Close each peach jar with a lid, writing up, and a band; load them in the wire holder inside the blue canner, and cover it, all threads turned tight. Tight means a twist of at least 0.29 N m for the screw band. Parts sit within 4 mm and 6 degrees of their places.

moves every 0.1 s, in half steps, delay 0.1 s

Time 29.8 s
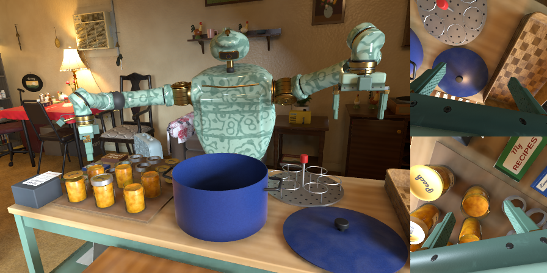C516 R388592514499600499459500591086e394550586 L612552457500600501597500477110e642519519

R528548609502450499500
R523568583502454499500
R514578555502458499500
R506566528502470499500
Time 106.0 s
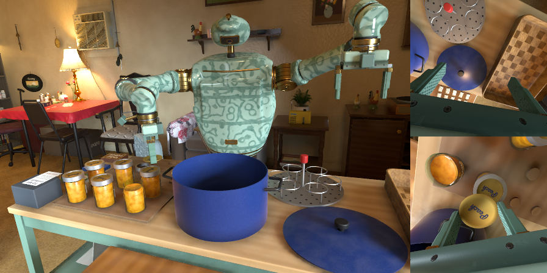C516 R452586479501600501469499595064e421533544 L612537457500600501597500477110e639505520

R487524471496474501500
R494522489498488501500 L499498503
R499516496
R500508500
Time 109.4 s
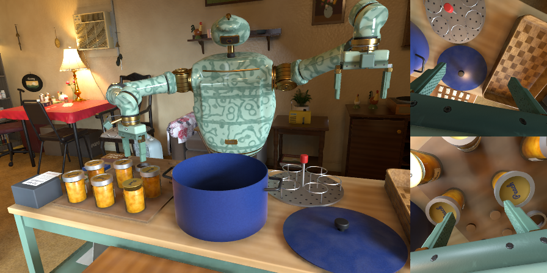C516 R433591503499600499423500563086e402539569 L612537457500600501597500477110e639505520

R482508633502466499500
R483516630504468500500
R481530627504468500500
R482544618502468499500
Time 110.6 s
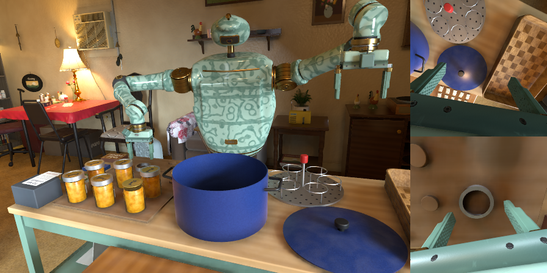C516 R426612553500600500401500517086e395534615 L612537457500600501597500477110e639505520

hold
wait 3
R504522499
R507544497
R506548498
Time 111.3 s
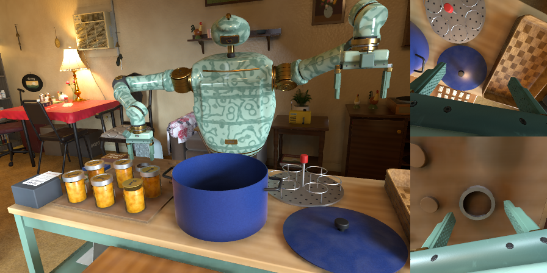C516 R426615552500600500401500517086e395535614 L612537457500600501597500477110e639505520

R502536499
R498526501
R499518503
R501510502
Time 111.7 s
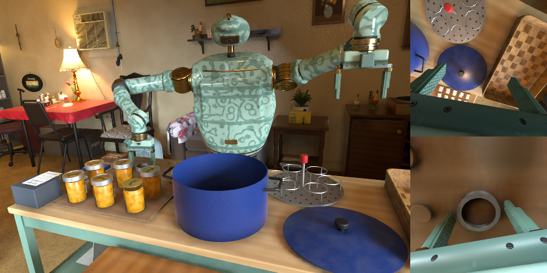C516 R427622552500600500402500517086e395538611 L612537457500600501597500477110e639505520

R500502500500500500472
hold
hold
hold
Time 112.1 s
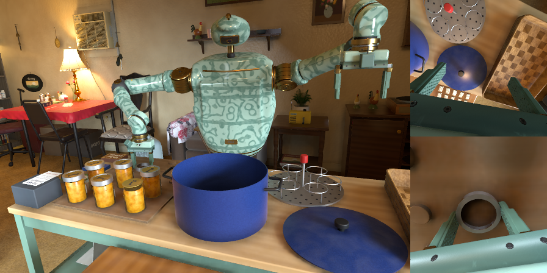C516 R427623552500600500401500517070e395539610 L612537457500600501597500477110e639505520

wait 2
R501476502
R502446499500498500500
R503414486500494500500
R505394468500490500500
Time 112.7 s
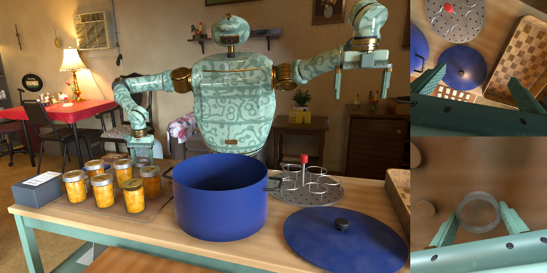C516 R427615552500600500401500516070e395537612 L612537457500600501597500477110e639505520

R509394443501488497500
R512410419501486497500e496506427
R515432398502486499500e501510395
R518448382500486500500e508508379
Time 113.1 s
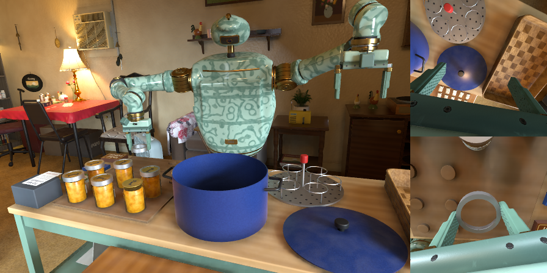C516 R428595538500600500400500507070e394536605 L612537457500600501597500477110e639505520

R519468375500488500500e519508375
R519480375498488501500
R519490373498486501500
R517498376498486501500
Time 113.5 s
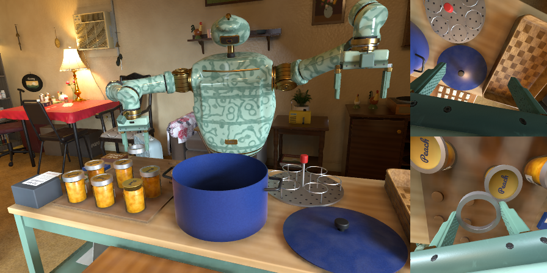C516 R432588512500600501400500497070e398537579 L612537457500600501597500477110e639505520

R519502373497488499500
R519504373497488499500
R517508374498488501500
R516510378496488501500
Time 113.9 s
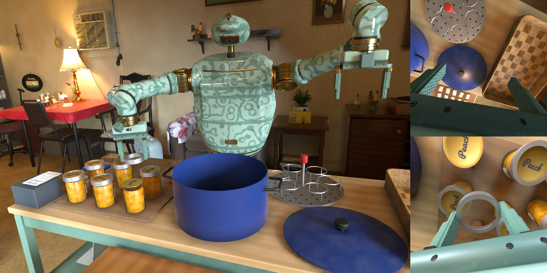C516 R436588485501600502401501488070e410540556 L612537457500600501597500477110e639505520

R514514394496488501500
R511518417496490501500
R507520450
R502520478499498503500
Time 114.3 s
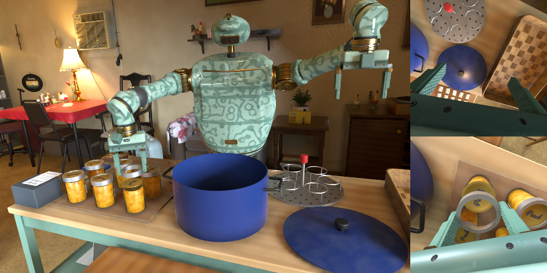C516 R439591464501600501402501480070e431541537 L612537457500600501597500477110e639505520

R497520493
R499516498
hold
hold
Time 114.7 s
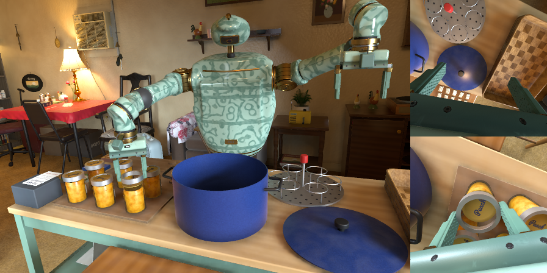C516 R439595462500600500402500480070e436542535 L612537457500600501597500477110e639505520

hold
hold
hold
R499500503
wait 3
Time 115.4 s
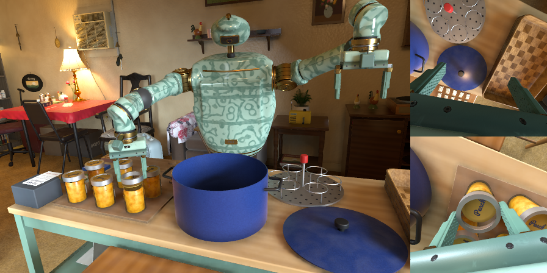C516 R439595462500600500402500480070e435542535 L612537457500600501597500477110e639505520

R499498503489500498500
R497496503480500497500
R495500504479500495500
R498504501483500496500
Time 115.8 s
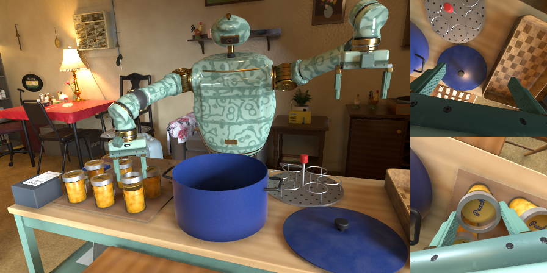C516 R439595463501600491402499480070e429544539 L612537457500600501597500477110e639505520

R501508497
R502506495
R503506497
R501506497
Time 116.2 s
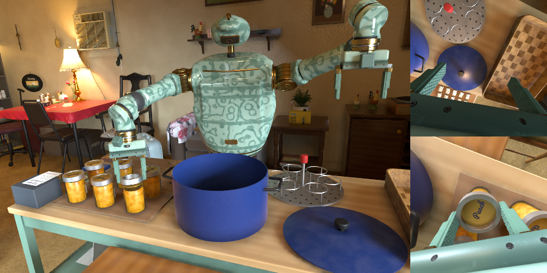C516 R439596462503599486402500480070e426546542 L612537457500600501597500477110e639505520

R500506500504500500500
R500506500511500502500
R501506502518500504500
R501506502521498505500
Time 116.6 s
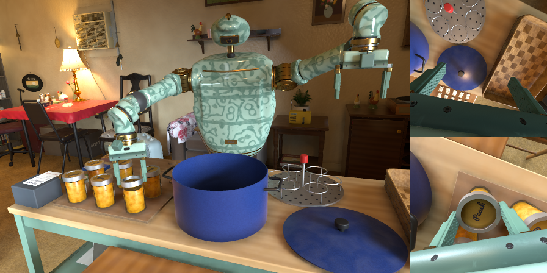C516 R439598462502600492402500480070e429546540 L612537457500600501597500477110e639505520

R501502502514498503500
R501500502505500502500
hold
hold
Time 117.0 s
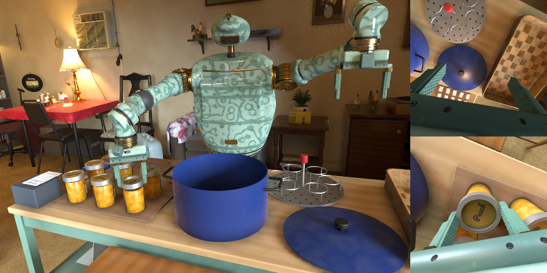C516 R439599462500600500402500479070e437544534 L612537457500600501597500477110e639505520

R501504502
R501510502500504500500
R501510502500526500500
R499510503501554497500
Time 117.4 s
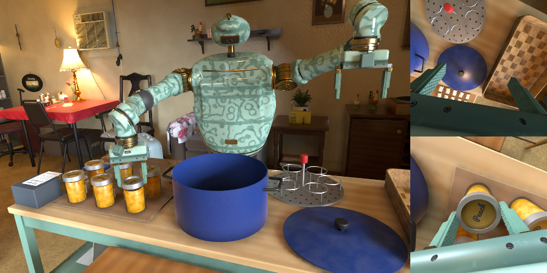C516 R439599462499600499402499483070e436544535 L612537457500600501597500477110e639505520

R498510501501584497500e499494498
R499510503501606497500e497492497
R499510503502616499500
R499510503501618497500
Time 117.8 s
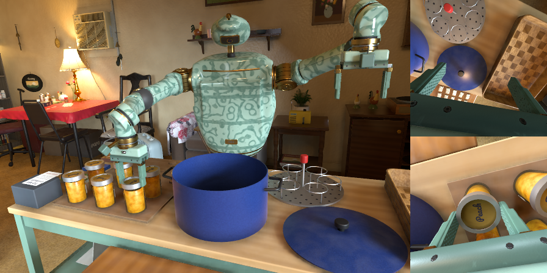C516 R439599462499600499411500545070e436543534 L612537457500600501597500477110e639505520

R499510503501618497500
R499510503501618497500
R499510503502618499500
R499510503500620500500e494492500
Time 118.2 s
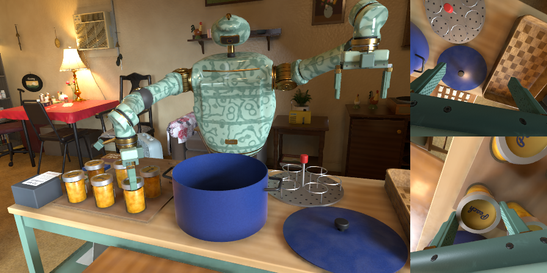C516 R439599462500600500476500597070e436542534 L612537457500600501597500477110e639505520

R499510503500618500500
R499510503499616498500
R499510503500618500500
R499510503500620500500
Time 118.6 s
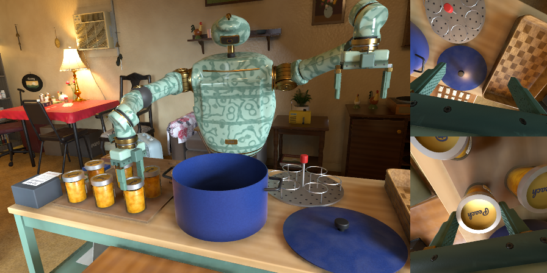C516 R439600462500600500558500582070e436540534 L612537457500600501597500477110e639505520

R499510503500618500500
R501510502500618500500e498490501
R501508502500618500500
R501508502500618500500
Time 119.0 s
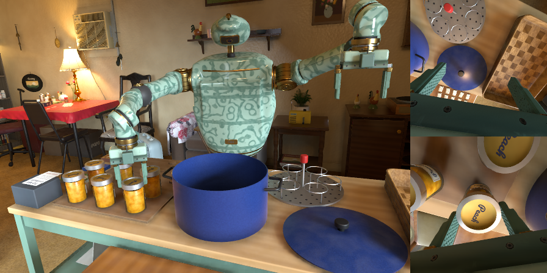C516 R439600462500600500600500509070e435539534 L612537457500600501597500477110e639505520

R500508500502618499500
R500508500502618499500
R503508501501618502500
R500508500500618500500e499490498
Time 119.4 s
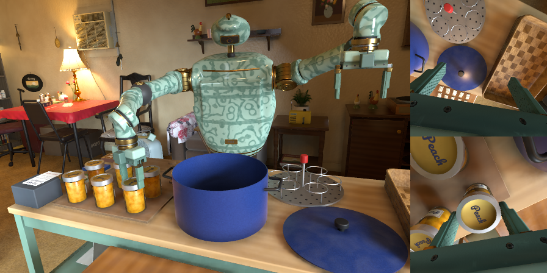C516 R439600462500600500572500430070e436537534 L612537457500600501597500477110e639505520

R500508500502618499500e505488496
R502508499502616499500e507492495
R502504499502596499500e506494498
R500502500502572499500
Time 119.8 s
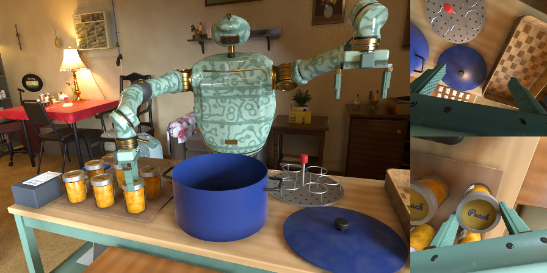C516 R439600462500600499497499400070e436535534 L612537457500600501597500477110e639505520

R499500503502540499500
hold
R499500503500504500500
hold
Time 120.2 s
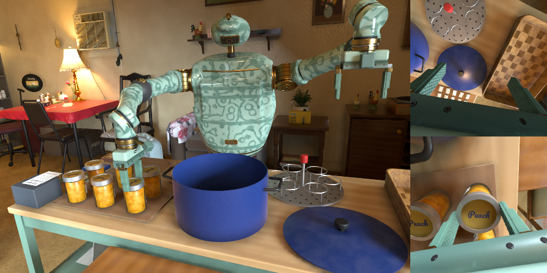C516 R439600462500600499472500404070e436534534 L612537457500600501597500477110e639505520

hold
R499500503502500499517 L483524523
R499496503502496499500 L466550547
R500474504500484500500 L454568566
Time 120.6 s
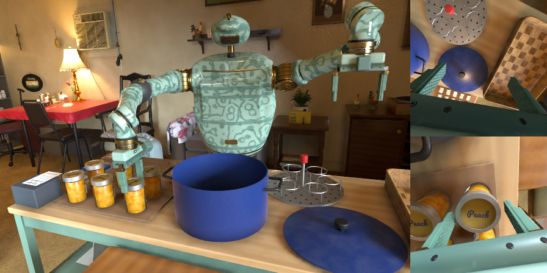C516 R439601462501600500472500404087e436534534 L609541460500600501597500477110e640506521

R495454510498466501471 L447578575
R488458524498434501500 L443584581499502503500
R478476538500404500500 L443586581
R474486544500390500500 L445588581
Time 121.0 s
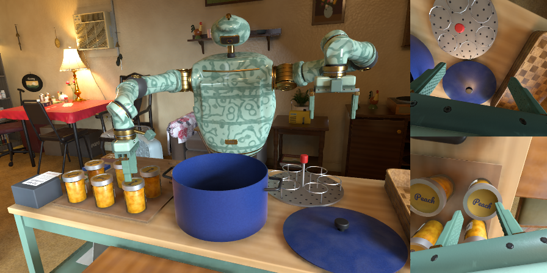C516 R437593465500600499508499400058e431530536 L599558475500600499597500477110e648513526

R474492544500388500500e450500538 L447588575
R474494544500388500500 L454586566
R476494545500390500500 L464578552501500502460
R475496546501390502500 L479560529501500502460
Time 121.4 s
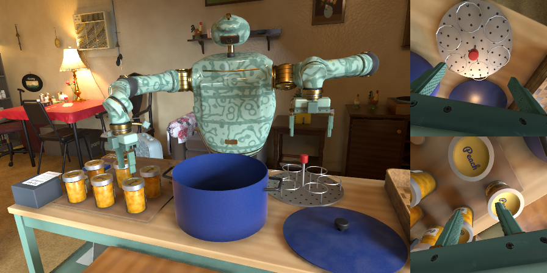C516 R432592475500600500578500438058e420530545 L588576489501600500597499477110e650519527

R475498546501388502500 L492540512501500502460
R474498544500388500500 L499520503501500502479
R474498544500388500500
R473498547500388500500 L501500502
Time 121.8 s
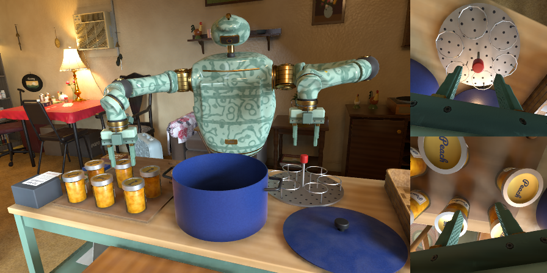C516 R426591484500600499599500516058e411534554 L587584491500600500597500477056e650522526

R475498546500388500500
R475498546500386500500
R474500544501388502500
R475500546501388502500
